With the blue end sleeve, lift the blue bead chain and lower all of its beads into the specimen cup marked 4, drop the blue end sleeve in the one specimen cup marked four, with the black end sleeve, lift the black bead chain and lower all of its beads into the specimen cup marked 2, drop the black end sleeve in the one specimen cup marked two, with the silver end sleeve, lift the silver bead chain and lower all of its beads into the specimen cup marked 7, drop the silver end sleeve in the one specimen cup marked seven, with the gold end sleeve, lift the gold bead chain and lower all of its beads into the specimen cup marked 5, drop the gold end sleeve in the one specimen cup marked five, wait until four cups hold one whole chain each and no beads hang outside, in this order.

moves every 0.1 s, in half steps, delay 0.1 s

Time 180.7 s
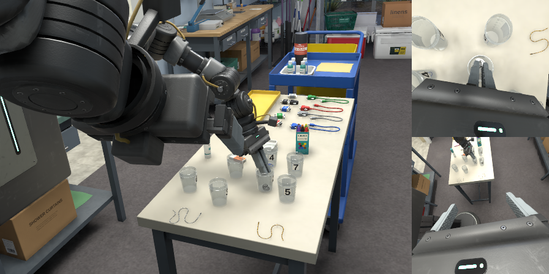C524 R490548350522567571596497472110e442526255 L530651506534591475441500420007e457548525

hold
L500488500
L500474500500502500500
L495452497502508501500
L484438492503516502500
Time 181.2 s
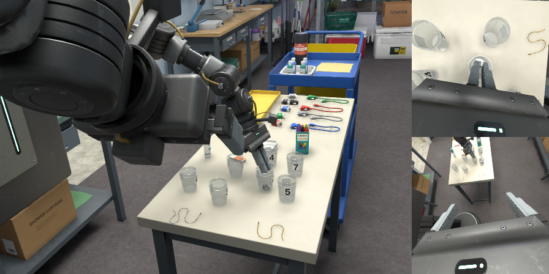C524 R490548350522567571596497472110e442526255 L530648506534591475440500420007e455548526

L461438480503526502500
L441452470505534503507
L423474461505540503500
L416490456504542505500
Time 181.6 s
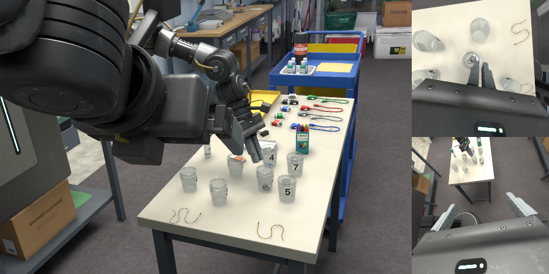C524 R490548350522567571596497472110e442526255 L522637502528592472427502432008e448546528

L412500456504540505500e461498509
L412502456506540506500e465498506
L412502456507540504500e467500507
L412504456505542503500
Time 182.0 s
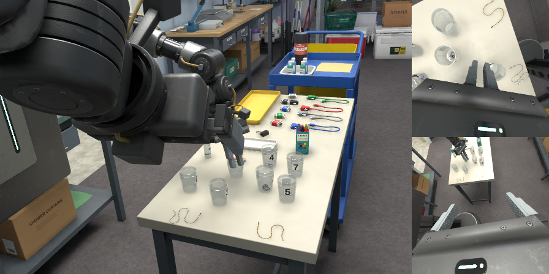C524 R490548350522567571596497472110e442526255 L506637494518594470412502453014e440545530

L414508457505540503500
L415510458504540505500
L420516461504536505500
L430518465504532505500
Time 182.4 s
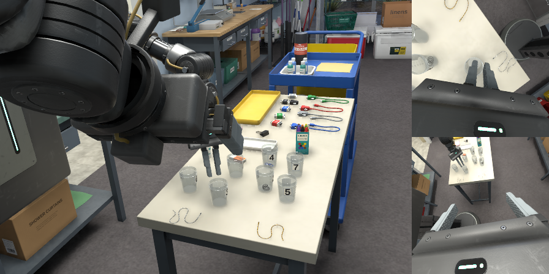C524 R490548350522567571596497472110e442526255 L490638486508595470403501478014e435544531

L448516474503524502500
L466510483502518501500
L483504494
L492502497
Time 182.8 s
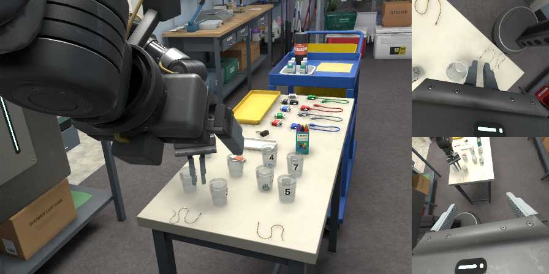C524 R490548350522567571596497472110e442526255 L481641481502596471400500493014e435543531

hold
hold
hold
L501508498e504508500
L500520496502500501500e514510497
